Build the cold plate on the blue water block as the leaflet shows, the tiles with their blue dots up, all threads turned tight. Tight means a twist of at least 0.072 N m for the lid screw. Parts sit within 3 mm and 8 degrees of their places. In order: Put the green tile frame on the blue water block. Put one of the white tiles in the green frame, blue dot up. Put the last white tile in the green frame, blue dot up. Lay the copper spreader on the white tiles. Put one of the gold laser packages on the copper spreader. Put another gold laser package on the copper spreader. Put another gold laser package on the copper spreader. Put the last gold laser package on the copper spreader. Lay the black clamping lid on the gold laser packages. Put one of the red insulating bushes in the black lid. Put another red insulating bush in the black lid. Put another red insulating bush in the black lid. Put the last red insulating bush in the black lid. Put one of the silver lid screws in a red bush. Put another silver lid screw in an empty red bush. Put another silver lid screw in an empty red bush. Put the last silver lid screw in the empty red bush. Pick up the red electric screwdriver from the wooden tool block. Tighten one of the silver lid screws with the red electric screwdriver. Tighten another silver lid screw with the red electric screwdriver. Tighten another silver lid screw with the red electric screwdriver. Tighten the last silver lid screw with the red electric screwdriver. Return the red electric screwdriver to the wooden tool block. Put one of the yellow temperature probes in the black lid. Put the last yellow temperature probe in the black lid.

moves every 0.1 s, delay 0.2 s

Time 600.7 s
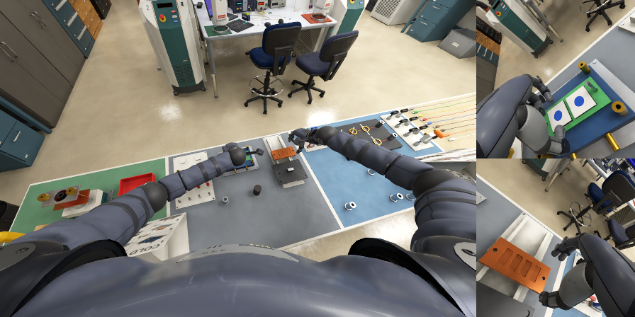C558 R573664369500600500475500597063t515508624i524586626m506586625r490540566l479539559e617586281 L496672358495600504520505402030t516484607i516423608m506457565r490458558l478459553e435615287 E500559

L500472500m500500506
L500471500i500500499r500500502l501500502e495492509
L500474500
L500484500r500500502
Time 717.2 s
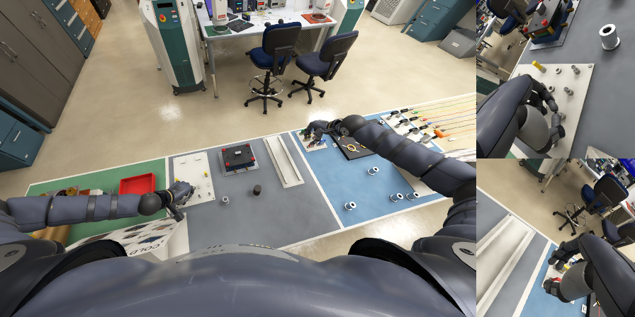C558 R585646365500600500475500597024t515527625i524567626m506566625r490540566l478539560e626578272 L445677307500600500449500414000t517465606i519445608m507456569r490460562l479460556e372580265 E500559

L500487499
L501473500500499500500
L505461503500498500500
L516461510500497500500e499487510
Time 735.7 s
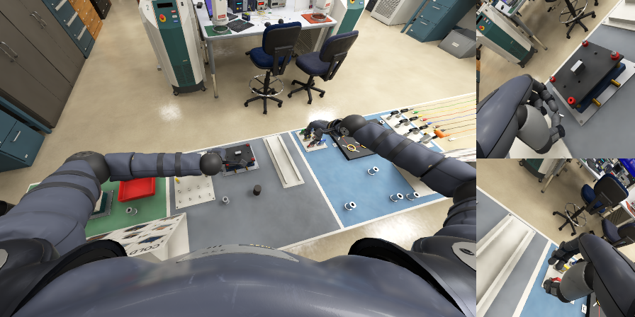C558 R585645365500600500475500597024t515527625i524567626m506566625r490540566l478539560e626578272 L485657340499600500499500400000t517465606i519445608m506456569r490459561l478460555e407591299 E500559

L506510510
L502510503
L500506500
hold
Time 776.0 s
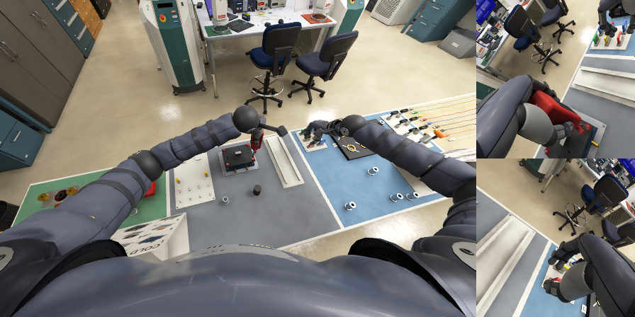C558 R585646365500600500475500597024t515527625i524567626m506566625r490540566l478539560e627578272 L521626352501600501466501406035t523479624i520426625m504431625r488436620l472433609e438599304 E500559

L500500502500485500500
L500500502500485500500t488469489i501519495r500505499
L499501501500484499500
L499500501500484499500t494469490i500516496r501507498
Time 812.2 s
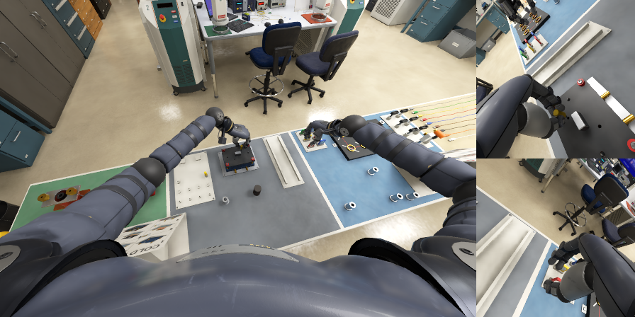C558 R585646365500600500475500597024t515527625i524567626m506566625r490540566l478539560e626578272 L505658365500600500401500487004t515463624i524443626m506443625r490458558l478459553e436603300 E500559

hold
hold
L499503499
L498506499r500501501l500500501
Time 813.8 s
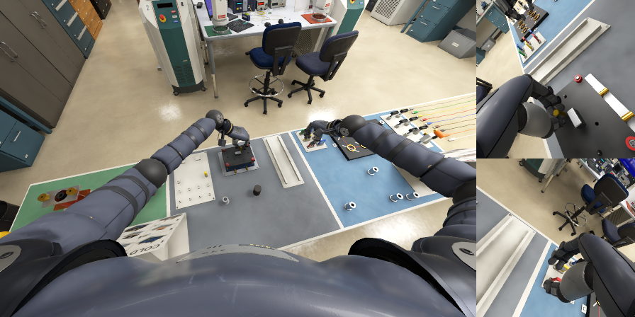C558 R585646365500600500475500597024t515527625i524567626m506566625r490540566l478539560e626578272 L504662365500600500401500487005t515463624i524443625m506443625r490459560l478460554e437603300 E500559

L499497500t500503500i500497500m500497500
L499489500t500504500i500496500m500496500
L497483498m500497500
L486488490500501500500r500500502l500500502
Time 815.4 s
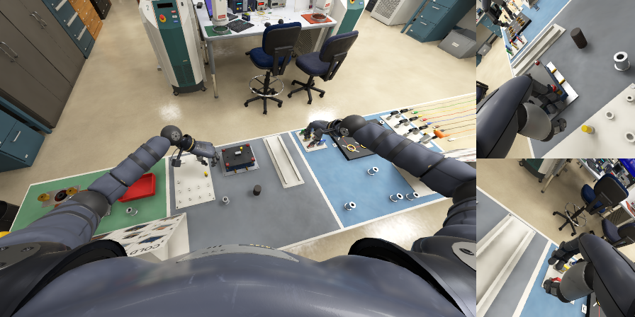C558 R585646365500600500475500597024t515527625i524567626m506566625r490540566l478539560e626578272 L465660339500600500400500492015t515468625i524438626m506439625r490460566l479461559e397606274 E500559

L495511497
L498508499
hold
hold
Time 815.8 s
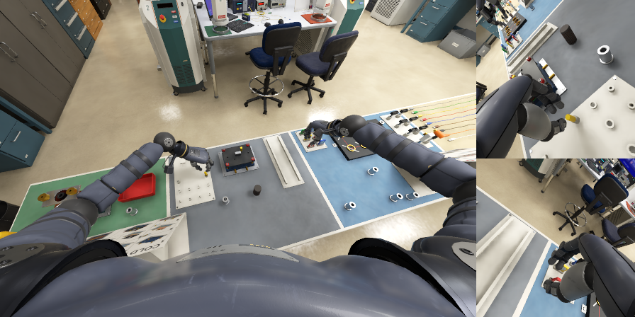C558 R585646365500600500475500597024t515527625i524567626m506566625r490540566l478539560e626578272 L461664336500600500400500493015t515468625i524438626m506439625r490460566l479461559e395607271 E500559

hold
L500505500t500502500i500497500m500497500
L500511499
L500513499t500502500
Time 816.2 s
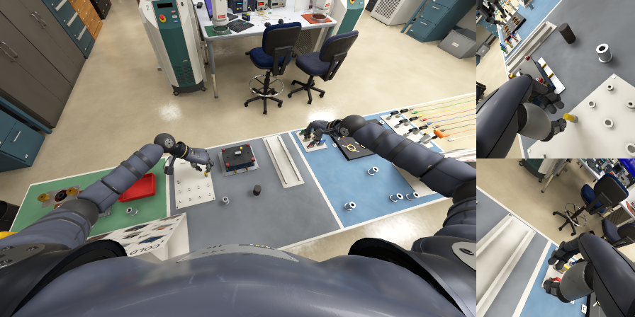C558 R585646365500600500475500597024t515527625i524567626m506566625r490540566l478539560e626578272 L461665336500600500400500493016t515469625i524438626m506438625r490460566l479461559e396607271 E500559

L501512500
L500511500
L500508499
L500504499
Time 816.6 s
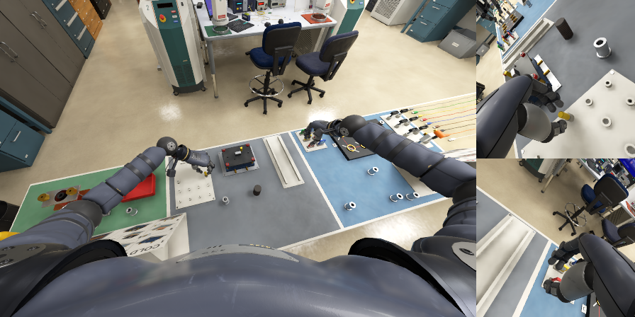C558 R585646365500600500475500597024t515527625i524567626m506566625r490540566l478539560e626578272 L461671336500600500400500493020t515470625i524436626m506436625r490460566l479461559e397609271 E500559

hold
hold
Lt500495500i500505500m500505500
Lt500494500i500506500
Lt500494500i500506500m500505500
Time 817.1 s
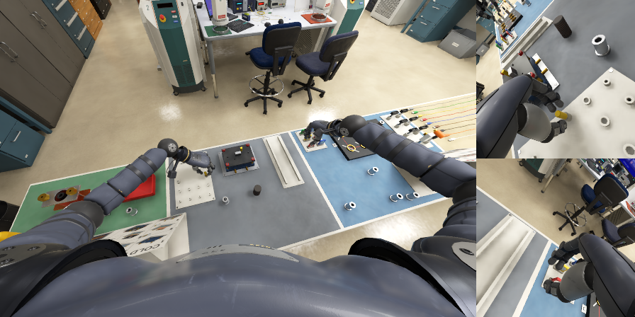C558 R585646365500600500475500597024t515527625i524567626m506566625r490540566l478539560e626578272 L461672336500600500400500493019t515470625i524436626m506436626r490460566l479461559e398609271 E500559

Lt500498499i500502499m500501499
Lt501494498i499504499m500504499r500500498l500500499
Lt500498499i500502499m500501499r499500500l501500500
Lt501494499i499504499m500503499r500500498l500500499
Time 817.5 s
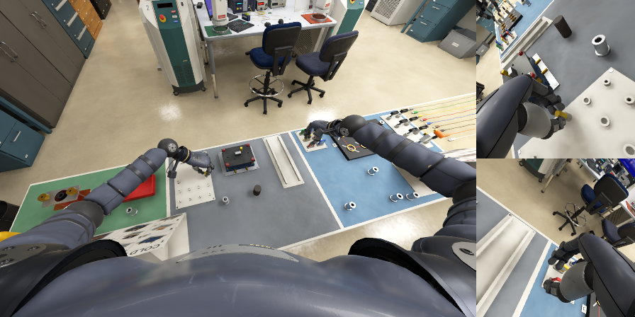C558 R585646365500600500475500597024t515527625i524567626m506566625r490540566l478539560e626578272 L461672336500600500400500493008t515464624i524442625m506441625r490460566l479461559e398609271 E500559

Lt500494499r500500497l500500497
L500498500m500503499l500500497
L500490500r500500497
L500480501r500500497l501499498e492492504
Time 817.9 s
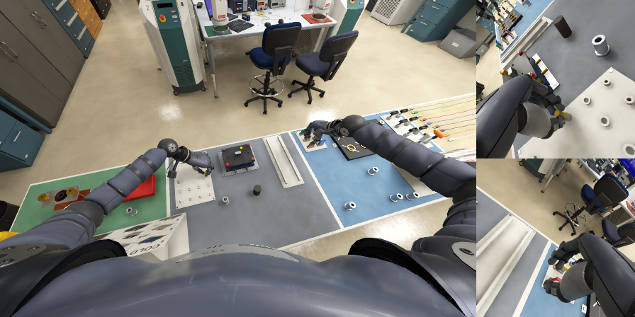C558 R585646365500600500475500597024t515527625i524567626m506566625r490540566l478539560e626578272 L461672336500600500400500493005t515462624i523443625m506442625r490460563l479461557e398609271 E500559

L502469501500504500500l501499498
L507462503499508500500r500500497l500499498
L520466510499512500500
L534476516500515500500i500503499r500499498l500499498
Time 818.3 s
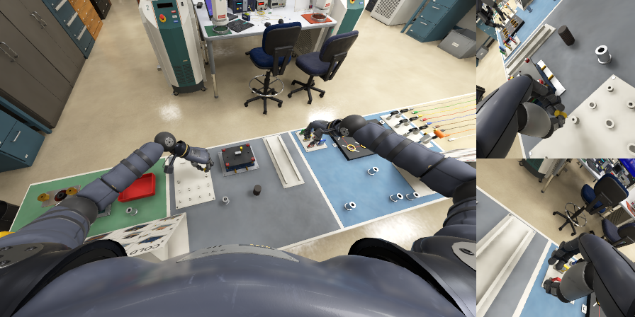C558 R585646365500600500475500597024t515527625i524567626m506566625r490540566l478539560e627578272 L462659337500600500400500498005t515462624i523443625m506442625r490460560l479460554e395605274 E500559

L541488519500516500500
L540496519499516500500
L537499517500514500500r499499499
L533499515501512500500
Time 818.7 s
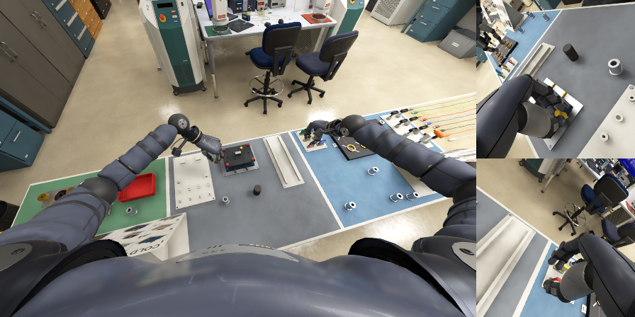C558 R585646365500600500476500597024t515527625i524567626m506566625r490540566l478539560e626578272 L478653344500600499402500522005t515462624i524443625m506442625r490459558l479459553e409604289 E500559

L529501512500510500500
L526502511500508500500
L521505510501507500500
L516507508501505500500
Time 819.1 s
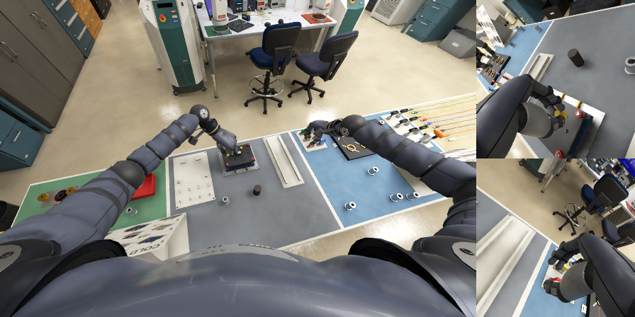C558 R585646365500600500475500597024t515527625i524567626m506566625r490540566l478539560e626578272 L492653350500600499407500537005t515462624i524444625m506442625r490459558l479459552e425601299 E500559

L509510504
L504510502500501500500
L500506500
hold
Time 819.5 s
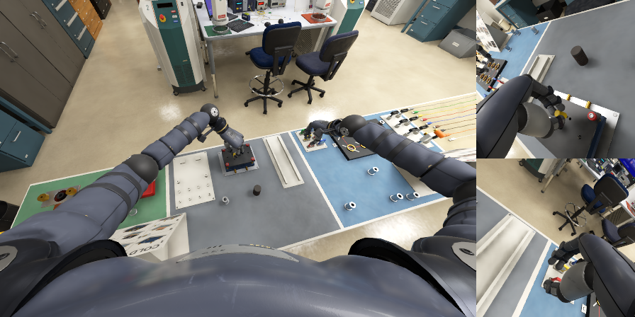C558 R585646365500600500475500597024t515527625i524567626m506566625r490540566l478539560e626578272 L496657352500600499409500542005t515462624i524444625m506442625r490459558l479459552e432600302 E500559

hold
L500500500
L500501500
L501502500
L501503501
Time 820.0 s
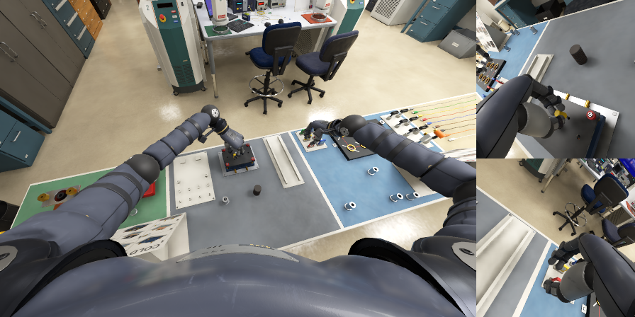C558 R585646365500600500475500597024t515527625i524567626m506566625r490540566l478539560e626578272 L496657352500600500409500542005t515462624i524444625m506442625r490459558l479459552e432600302 E500559

L500503501
L500503501t501494498r500499500
hold
hold
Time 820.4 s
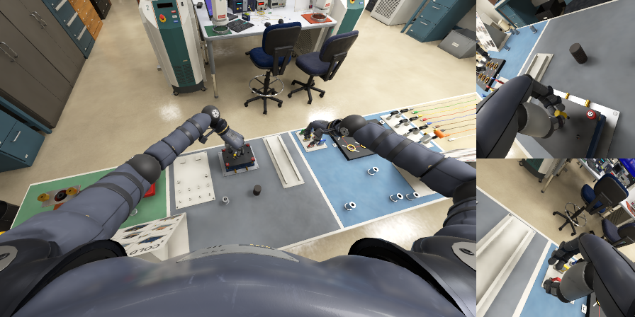C558 R585646365500600500475500597024t515527625i524567626m506566625r490540566l478539560e626578272 L496659353500600500409500542005t515462624i524444625m506442625r490459558l479459552e433600302 E500559

hold
L500501500
L500502500
L500502500
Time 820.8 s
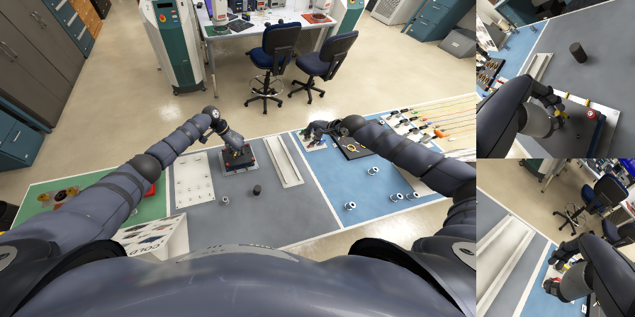C558 R585646365500600500475500597024t515527625i524567626m506566625r490540566l478539560e626578272 L497659353500600500409500542004t515462624i524443625m506442625r490458558l479459552e434601302 E500559

L500503500
L500504500
L499504500
L500504500
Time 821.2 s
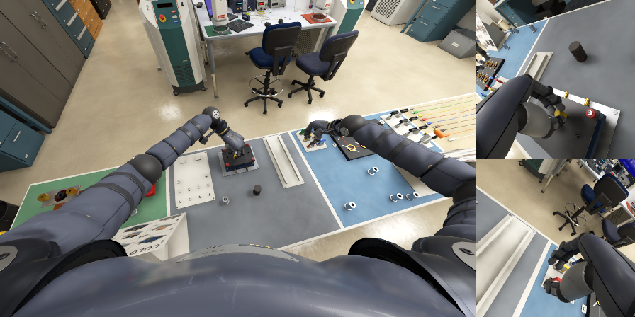C558 R585646365500600500475500597024t515527625i524567626m506566625r490540566l478539560e626578272 L497661353500600500409500542004t515462624i524443625m506442625r490458558l479459552e434601302 E500559

L500504500
hold
L500501500
hold
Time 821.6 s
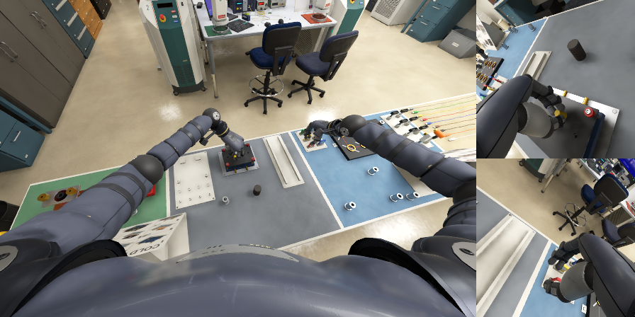C558 R585646365500600500475500597024t515527625i524567626m506566625r490540566l478539560e626578272 L497662353500600500409500542004t515462624i524443625m506442625r490458558l479459552e435601302 E500559

hold
L500499500t500496499i499502500
L500498500t500499500i500501500m500501500
Lt500501500i500499500m500499500
L500498500t500502500i500498500m500498500
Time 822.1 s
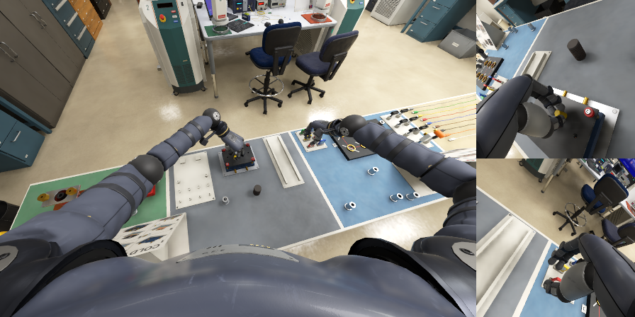C558 R585646365500600500475500597024t515527625i524567626m506566625r490540566l478539560e626578272 L497662353500600500409500542005t515462624i524443625m506442625r490458558l479459552e435601302 E500559

L500493500t500503500i500496500m500496500
L500487500m500497500
L499482499t500502500m500499500r500500501l500500501
L499480499t500502500r500500503l500500503
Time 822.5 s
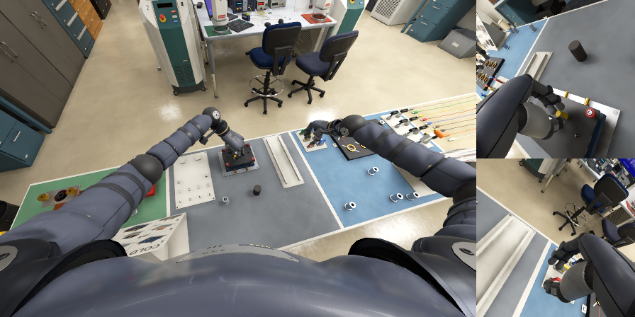C558 R585646365500600500475500597024t515527625i524567626m506566625r490540566l478539560e626578272 L497659353500600500409500542011t515465624i524440625m506439625r490458558l479459552e434600302 E500559

L500487500t500502500i500499500r500500504
L500496500m500499500r500500504l501502505
Lm500499500r500500503
hold
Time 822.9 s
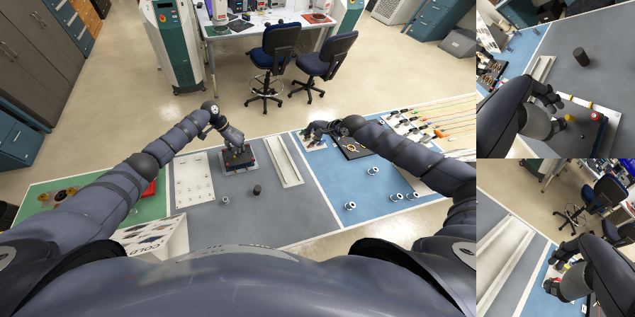C558 R585646365500600500475500597024t515527625i524567626m506566625r490540566l478539560e626578272 L497653353500600500409500542014t515467624i524439625m506439625r490458561l478459556e432599302 E500559

L500498500500499500500t500505500i500496500m500496500r500500502l500500502
L498490501500494500500t500513500i500487500m500488500
L496481503500489500500t500517500i500483500m500483500l500500501
L491479506500486500500r500501501e481496498
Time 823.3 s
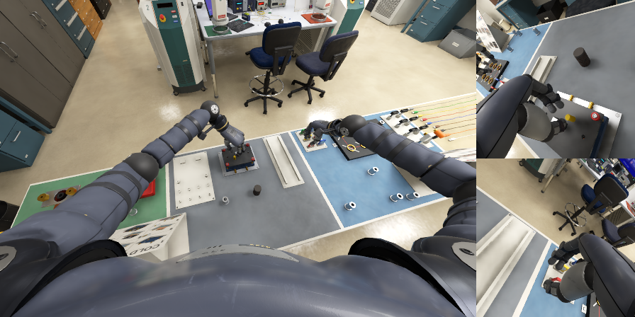C558 R585646365500600500475500597024t515527625i524567626m506566625r490540566l478539560e626578272 L496652353500600500408500538023t515472624i524434625m506434625r490458564l479461559e430600302 E500559

L488482509500485499500
L485486512500484499500
L484488513500484500500r500501501
L483489513500484500500
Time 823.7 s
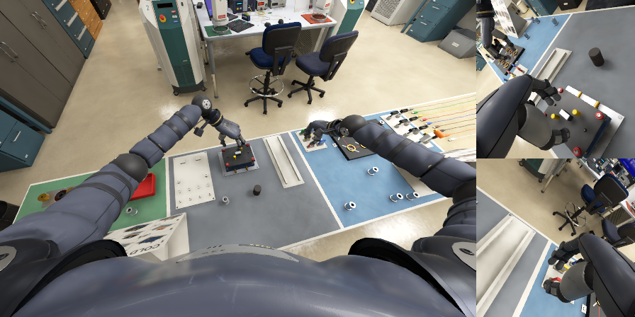C558 R585646365500600500475500597024t515527625i524567626m506566625r490540566l478539560e626578272 L492644357500600500401500517049t515485624i524421625m506421625r490459565l479461559e423598301 E500559

L484490514500484500500
L483491514500484500500
L482490514500485500500
L482491514500486500500
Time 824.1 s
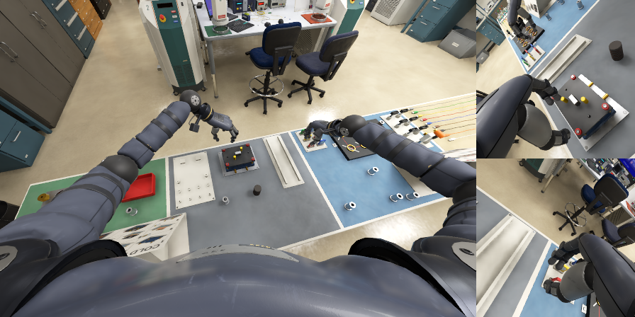C558 R585646365500600500475500597024t515527625i524567626m506566625r490540566l478539560e626578272 L484639363500600500400500492050t515485624i524421625m506421625r490460566l479461559e417598299 E500559

L484491513500488500500
L490495508500493500500
hold
hold
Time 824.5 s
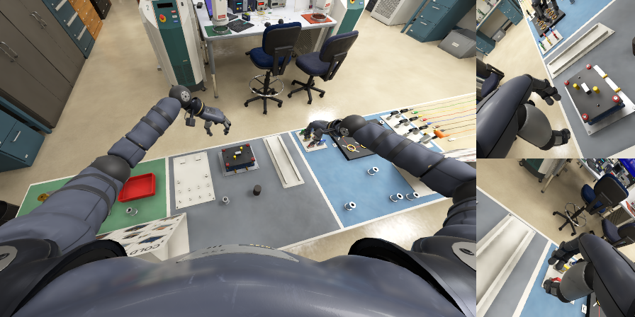C558 R585646365500600500475500597024t515527625i524567626m506566625r490540566l478539560e626578272 L478636368501600500403500475050t515485624i524421625m506421625r490460566l479461559e414596298 E500559

hold
hold
hold
hold
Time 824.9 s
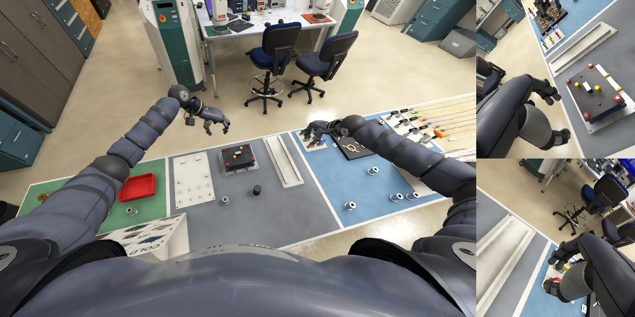C558 R585646365500600500475500597024t515527625i524567626m506566625r490540566l478539560e626578272 L478636368501600500403500475050t515485624i524421625m506421625r490460566l479461559e413596298 E500559

hold
hold
hold
hold
